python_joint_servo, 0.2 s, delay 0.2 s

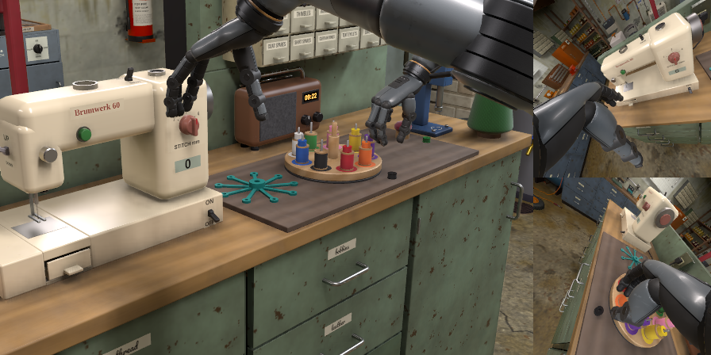R joints 11 86 -12 128 95 -53 -15, 491 -254 106, 2 2 -100, 60 80 3, 30, tips 17 24 123, 26 70 125, 6 70 124, -13 40 66. L joints 74 108 -57 105 -88 69 -147, 529 356 295, 0 0 -100, -98 -21 0, 96, tips 17 13 122, 29 -106 123, 6 -107 125, -18 -107 121. Torso joints 641. Camera -10 1158 538, 47 -81 -34, -86 -50 1
right.servo_j([0.185, 1.502, -0.213, 2.226, 1.656, -0.921, -0.265])
right.gripper.move(0.030)
right.move_thumb(0.017, 0.024, 0.123)
right.move_index(0.026, 0.070, 0.125)
right.move_middle(0.006, 0.070, 0.124)
right.move_ring(-0.013, 0.040, 0.066)
left.servo_j([1.292, 1.880, -0.994, 1.840, -1.540, 1.212, -2.557])
left.gripper.move(0.096)
left.move_thumb(0.017, 0.013, 0.122)
left.move_index(0.029, -0.106, 0.123)
left.move_middle(0.006, -0.107, 0.125)
left.move_ring(-0.018, -0.107, 0.121)
torso.move(0.641)

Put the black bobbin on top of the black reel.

right.servo_j([0.238, 1.368, -0.289, 2.098, 1.784, -1.062, -0.690])
left.servo_j([1.292, 1.880, -0.994, 1.841, -1.540, 1.212, -2.558])
